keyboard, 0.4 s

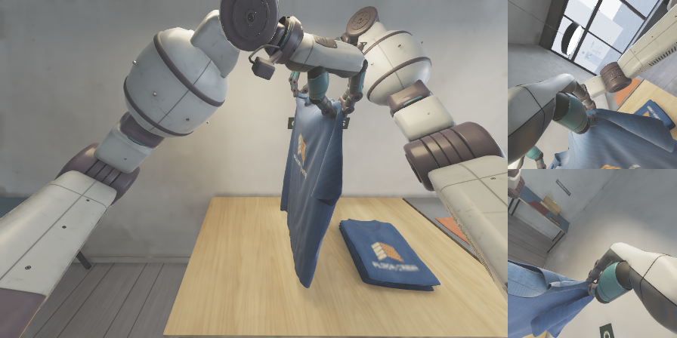R 181 49 739, -19 93 31, -92 -27 27, 0, tips 21 53 151, 31 68 155, 6 67 152. L 181 64 394, 37 82 43, -93 36 11, 0, tips 22 -53 151, 30 -71 155, 5 -66 153. Base. Head 0 28. Camera 770, 0 47 88, 100 0 0

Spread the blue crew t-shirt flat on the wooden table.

R> d3 s2 L> d3 s1 B 1 3 0.0
